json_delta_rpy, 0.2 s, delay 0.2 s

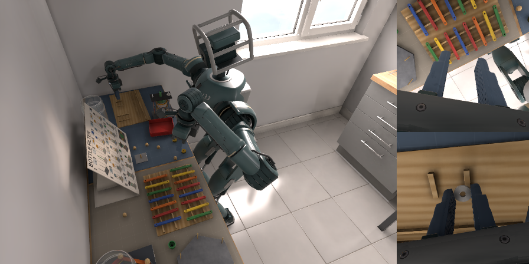R 497 -516 54, 0 0 -100, 19 -98 0, 21. L 303 287 340, 13 -11 -98, -65 -76 0, 32. Base. Camera 461 874 979, -26 -68 -69, -94 34 2

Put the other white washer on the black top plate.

{"right": {"position": {"x": 5.6, "y": 21.3, "z": 38.4}, "rotation": {"roll": 0.0, "pitch": -0.1, "yaw": 1.6}, "grip": 0.15}}
